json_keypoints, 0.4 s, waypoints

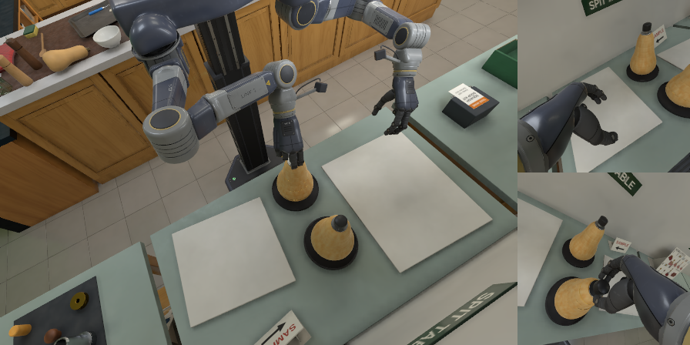R 416 -1 241, 0 0 -100, 93 -36 0, 34, tips 16 22 124, 24 71 125, 6 71 126, -10 40 61, -22 40 55. L 440 309 217, -7 -35 -93, -98 18 0, 70, tips 15 -5 124, 24 -89 125, 6 -89 125, -10 -40 66, -21 -39 60. Base. Camera 757 -199 866, -48 11 -87, 45 88 -14
{"right": {"points": [415.9, -0.7, 361.0, 390.6, 8.9, 241.1, 441.0, -10.4, 241.0], "thumb": [15.7, 22.3, 124.5], "index": [24.0, 71.1, 124.9], "middle": [6.0, 71.4, 125.6], "ring": [-10.2, 40.2, 61.0], "little": [-21.6, 39.8, 54.6]}, "left": {"points": [447.8, 350.9, 329.1, 395.9, 316.7, 217.2, 484.1, 300.4, 217.1], "thumb": [14.9, -4.5, 124.5], "index": [24.2, -89.2, 125.4], "middle": [6.4, -89.2, 125.0], "ring": [-9.6, -39.9, 65.6], "little": [-21.4, -38.7, 59.6]}, "base": [0.0, 0.0, 0.000]}

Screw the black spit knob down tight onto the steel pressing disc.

{"right": {"points": [416.5, -1.3, 361.6, 389.3, -8.3, 241.7, 443.2, 4.5, 241.5], "thumb": [14.7, 21.3, 124.5], "index": [24.0, 72.2, 125.1], "middle": [5.9, 71.5, 125.5], "ring": [-10.1, 40.3, 64.1], "little": [-20.6, 37.8, 57.6]}, "left": {"points": [447.8, 350.7, 329.2, 396.0, 316.6, 217.2, 484.1, 300.3, 217.2], "thumb": [15.0, -4.1, 124.5], "index": [24.2, -88.6, 125.4], "ring": [-9.6, -39.9, 65.8], "little": [-21.3, -39.3, 59.3]}, "base": [-0.1, 0.1, 0.000]}
